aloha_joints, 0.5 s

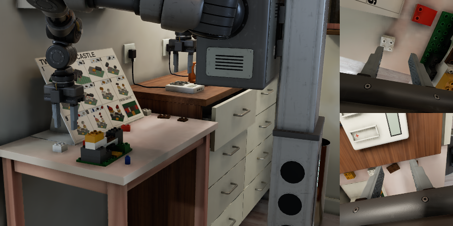R joints 125 67 -126 126 -80 8 61, 389 -437 183, 0 1 -100, -100 10 0, 48. L joints 101 17 -122 94 -59 9 76, 543 153 83, 0 -3 -100, -100 1 0, 48. Torso joints 717. Base. Camera -227 1251 441, 36 -90 -24, -93 -37 1
[1.760, 0.290, -2.127, 1.634, -1.035, 0.157, 1.323, 0.43, 2.174, 1.173, -2.193, 2.201, -1.389, 0.148, 1.070, 0.44, 0.717, 0.000, 0.000, 0.000]

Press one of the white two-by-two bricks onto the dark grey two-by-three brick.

[1.699, 0.241, -2.190, 1.502, -0.986, 0.156, 1.256, 0.43, 2.172, 1.173, -2.194, 2.200, -1.387, 0.147, 1.069, 0.44, 0.717, 0.000, 0.000, 0.000]
